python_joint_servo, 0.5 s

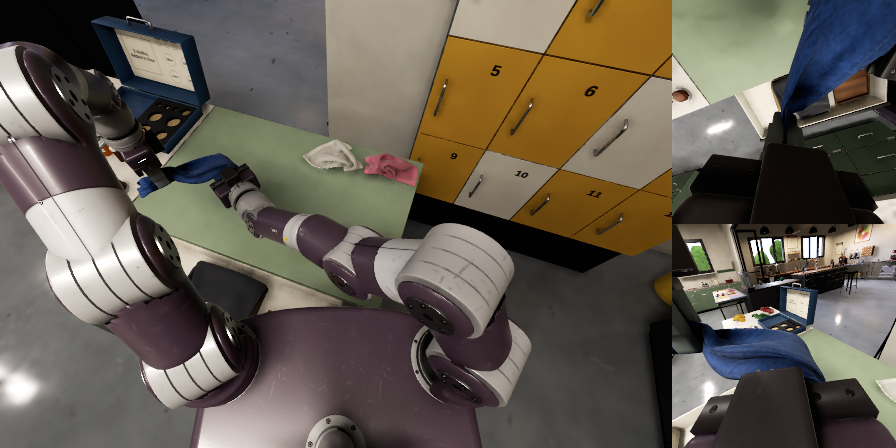R joints -51 33 92 1 -158 34 158, 508 293 500, 78 63 -7, 63 -77 6, 9. L joints 29 29 4 94 1 52 -82, 440 400 523, 1 0 -100, -79 -61 -1, 8. Torso joints 882. Base. Head 0 60. Camera 9 3 1068, 50 0 -87, 0 -100 0
right.servo_j([-0.894, 0.571, 1.606, 0.021, -2.751, 0.597, 2.765])
right.gripper.move(0.009)
left.servo_j([0.509, 0.507, 0.074, 1.642, 0.010, 0.905, -1.431])
left.gripper.move(0.008)
torso.move(0.882)
base.move(0.000, 0.000, 0.000)
head.move(-0.002, 1.048)

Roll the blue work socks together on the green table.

right.servo_j([-0.840, 0.357, 1.653, 0.008, -2.735, 0.018, 2.750])
right.gripper.move(0.000)
left.servo_j([0.510, 0.511, 0.076, 1.642, 0.010, 0.901, -1.431])
left.gripper.move(0.005)
torso.move(0.884)
